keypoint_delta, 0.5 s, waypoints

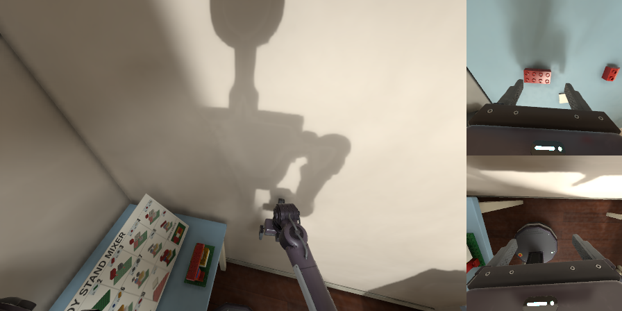R 179 724 269, 0 100 0, 99 0 -10, 110. L -448 808 -229, 0 100 0, 57 0 82, 82. Base. Camera 871, 0 68 74, 100 0 0

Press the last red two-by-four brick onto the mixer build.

R500500500500500500500500500 L491516489495500501500499498 B500500500
